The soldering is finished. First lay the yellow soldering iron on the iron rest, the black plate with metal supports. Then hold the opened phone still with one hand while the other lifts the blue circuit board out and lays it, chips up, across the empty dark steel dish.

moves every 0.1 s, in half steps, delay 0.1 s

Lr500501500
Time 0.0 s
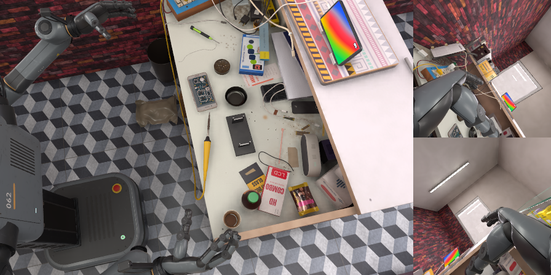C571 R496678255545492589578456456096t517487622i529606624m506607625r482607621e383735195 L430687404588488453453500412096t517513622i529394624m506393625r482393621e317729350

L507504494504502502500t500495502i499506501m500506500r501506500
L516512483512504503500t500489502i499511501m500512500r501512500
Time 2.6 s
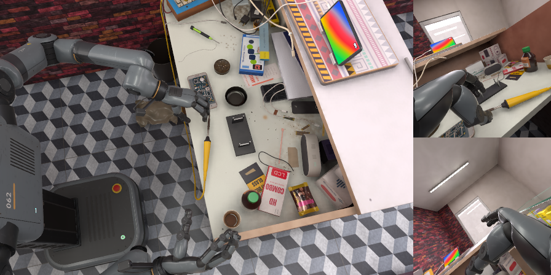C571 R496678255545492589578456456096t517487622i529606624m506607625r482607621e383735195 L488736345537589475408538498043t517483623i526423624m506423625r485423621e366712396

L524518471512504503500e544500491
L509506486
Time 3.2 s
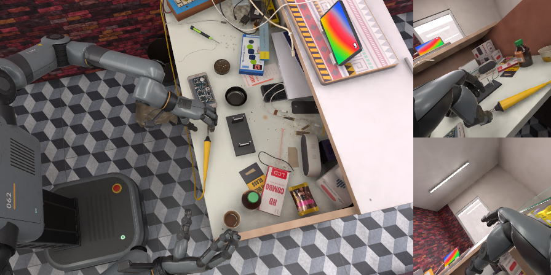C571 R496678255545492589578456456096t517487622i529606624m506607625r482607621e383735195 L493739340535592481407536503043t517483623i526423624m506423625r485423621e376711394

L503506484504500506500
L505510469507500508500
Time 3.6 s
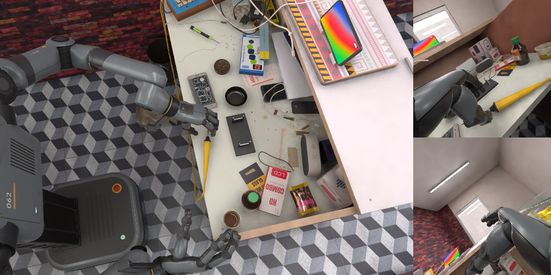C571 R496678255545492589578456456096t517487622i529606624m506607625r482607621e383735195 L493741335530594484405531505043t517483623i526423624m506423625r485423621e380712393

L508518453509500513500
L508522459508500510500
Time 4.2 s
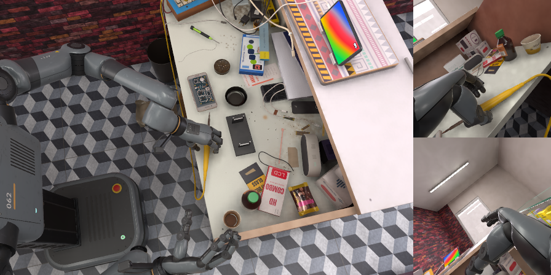C571 R497678255545492589578456456096t517487622i529606624m506607625r482607621e383735195 L495748324520598491402521507043t517483623i526423624m506423625r485423621e392712387

L500516491
L500510496
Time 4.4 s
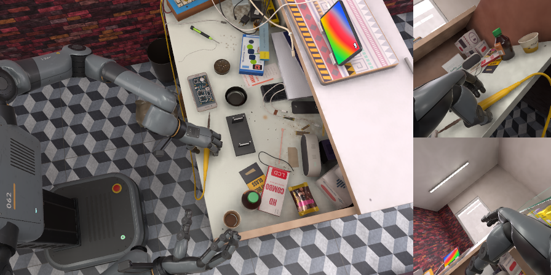C571 R497678255545492589578456456096t517487622i529606624m506607625r482607621e383735195 L495750323520598491402521507043t517483623i526423624m506423625r485423621e392713386

hold
hold
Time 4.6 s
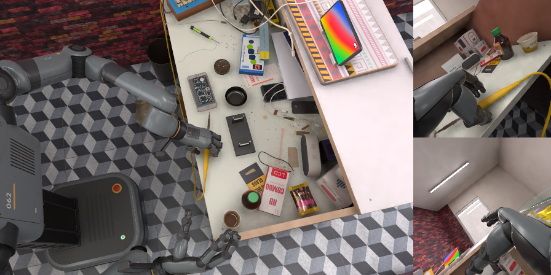C571 R496678255545492589578456456096t517487622i529606624m506607625r482607621e383735195 L495751322520598491402521507043t517483623i526423624m506423625r485423621e392713386

L500504500m500502499r500501500
Lt500496500i500504500m500506499r500505500
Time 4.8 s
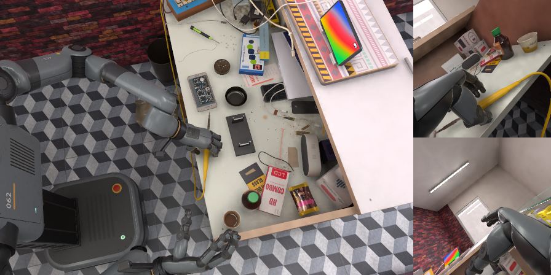C571 R496678255545492589578456456096t517487622i529606624m506607625r482607621e383735195 L495751322520598491402521507043t517483623i526423624m506423625r485423621e392713386

hold
L500506500i500504500m500505500r500505500
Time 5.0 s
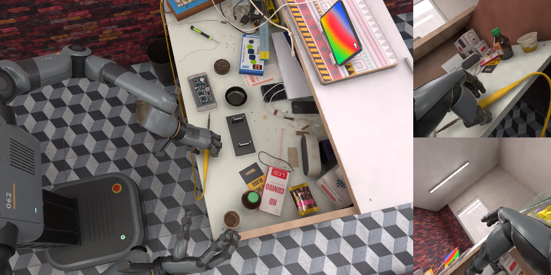C571 R496678255545492589578456456096t517487622i529606624m506607625r482607621e383735195 L495751322520598491402521507039t517482623i526425624m506427624r485425621e392713386

Lt500496500i500504500m500504500r500505500
Li500504500m500504500r500505500
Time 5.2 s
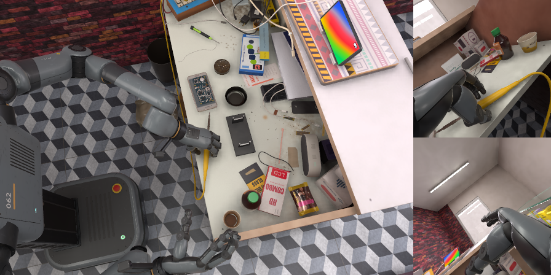C571 R496678255545492589578456456096t517487622i529606624m506607625r482607621e383735195 L495751322520598491402521507035t517480623i526427624m506429624r485428621e392714386

Lt500496500i500504500m500504500r500505500
Lt500496500i500504500m500504500r500505500
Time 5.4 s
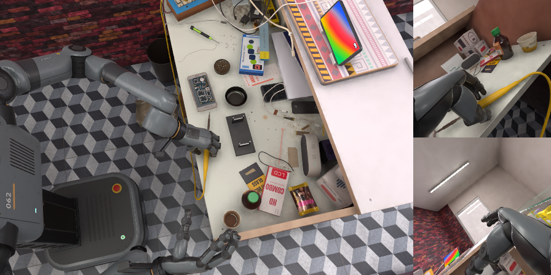C571 R496678255545492589578456456096t517487622i529606624m506607625r482607621e383735195 L495751322520598491402521507031t517478623i526430624m506432624r485431621e392714386

Lt500496500i500504500m500504500r500505500
Lt500496500i500504500m500504500r500505500
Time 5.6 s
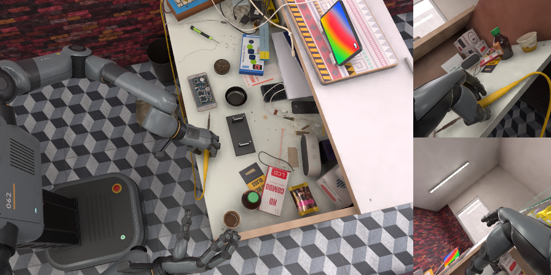C571 R496678255545492589578456456096t517487622i529606624m506607625r482607621e383735195 L495751322520598491402521507027t517476623i525432624m506434624r486434621e392714386

Lt500496500i500504500m500504500r500501500
Lt500496500i500504500m500504500r500499500
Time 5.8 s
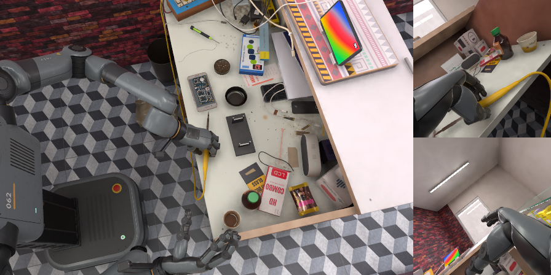C571 R496678255545492589578456456096t517487622i529606624m506607625r482607621e383735195 L495751322520598491402521507022t517474623i525434624m506437624r486437621e392714386

Lt500496500i500504500m500505500
Lt500496500i500504500m500499500
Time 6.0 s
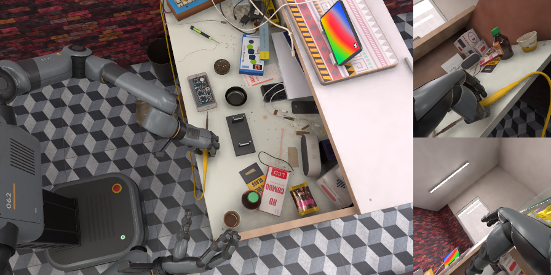C571 R496678255545492589578456456096t517487622i529606624m506607625r482607621e383735195 L495751322520598491402521507018t517472623i525437624m506439624r486436621e392714385

Lt500501500i500504500m500499500
Li500504500
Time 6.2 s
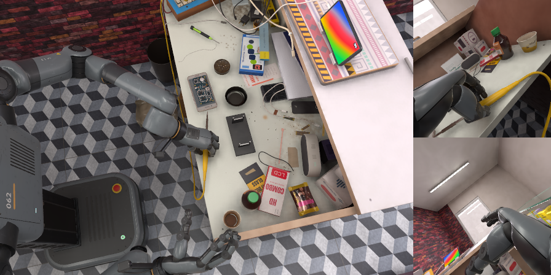C571 R496678255545492589578456456096t517487622i529606624m506607625r482607621e383735195 L495751322520598491402521507016t517471624i525439624m506438625r486435621e392714385

Lt500499500i500501500r500501500
Lt501487497i500505498m500504499r500502499
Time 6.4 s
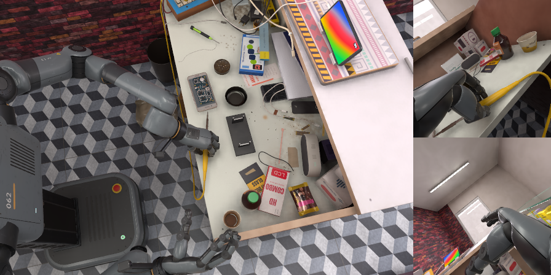C571 R496678255545492589578456456096t517487622i529606624m506607625r482607621e383735195 L495751322520598491402521507016t517472623i525440625m506438625r486435621e392714385

Lt501485496i500506497m500504498
Lm500504498r500502499
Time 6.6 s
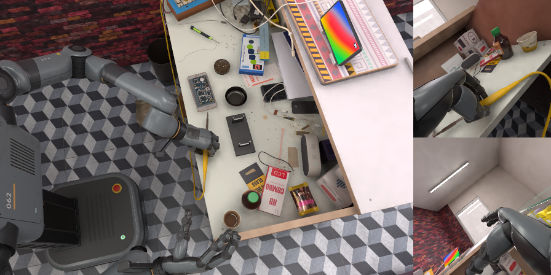C571 R496678255545492589578456456096t517487622i529606624m506607625r482607621e383735195 L495751322520598491402521507014t517470623i525440624m506438625r486437621e392714385

Lt501486496i499507498m500505498
L502502501i499508498
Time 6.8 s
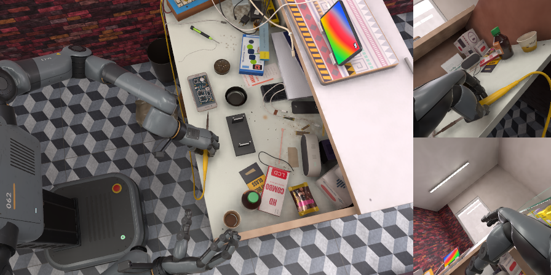C571 R496678255545492589578456456096t517487622i529606624m506607625r482607621e383735195 L495752322520598491402521507013t517469623i525440624m506438624r486437620e392714385

L502504501t502485495i499509497m500506498
hold
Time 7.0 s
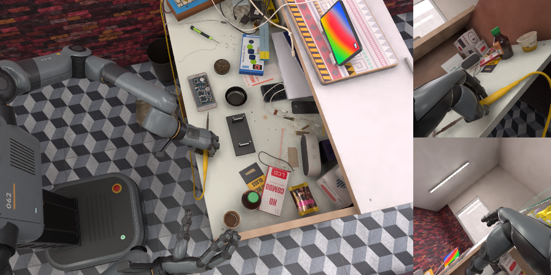C571 R496678255545492589578456456096t517487622i529606624m506607625r482607621e383735195 L495751322520597491403521507013t517469623i525441624m506438624r486437620e392714385

L499506502t502483495i499509497
Lt502482495i499510497m500506498
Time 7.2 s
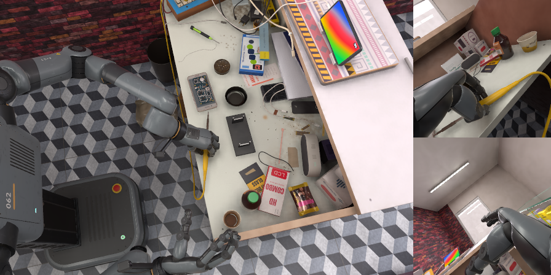C571 R496678255545492589578456456096t517487622i529606624m506607625r482607621e383735195 L495752322521597491403521507013t517469623i525441624m506439624r486437620e392714385

Lt502481494i499510496
L500508500
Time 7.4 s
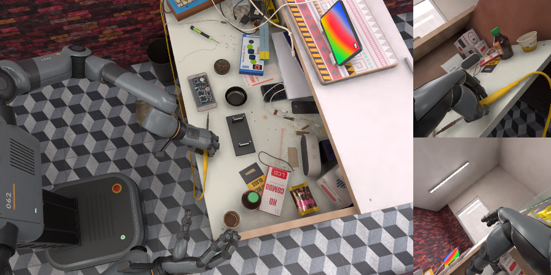C571 R496678255545492589578456456096t517487622i529606624m506607625r482607621e383735195 L495751322521597491403521507013t517469623i525440624m506438625r486437620e392714386

Lt503480493i499512495m500508497r500502500
Lt503479493
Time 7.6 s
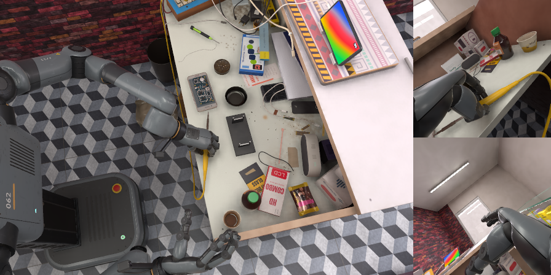C571 R496678255545492589578456456096t517487622i529606624m506607625r482607621e383735195 L495752322521597491403521507012t517468623i525441624m506438625r486437620e392714385

Lt503478492i499513495
Lt503477491r500503499
